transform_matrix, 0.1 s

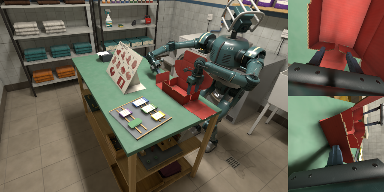R 524 -212 53, -1 84 -55, 9 54 83, 0. L 507 125 91, 1 -1 -100, -100 -2 -1, 63. Base. Camera 1299 750 697, -44 -69 -57, -85 52 4
right matrix: -0.996 0.093 -0.013 0.524 0.039 0.544 0.838 -0.212 0.085 0.834 -0.546 0.053; gripper: 0.000
left matrix: 0.020 -1.000 0.011 0.507 -1.000 -0.020 -0.012 0.125 0.012 -0.010 -1.000 0.091; gripper: 0.063
base: 0.000 0.000 0.000

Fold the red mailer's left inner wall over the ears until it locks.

right matrix: -0.996 0.090 -0.017 0.526 0.034 0.534 0.845 -0.208 0.085 0.841 -0.535 0.054
left matrix: 0.021 -1.000 -0.003 0.507 -1.000 -0.021 -0.003 0.127 0.003 0.003 -1.000 0.077; gripper: 0.065
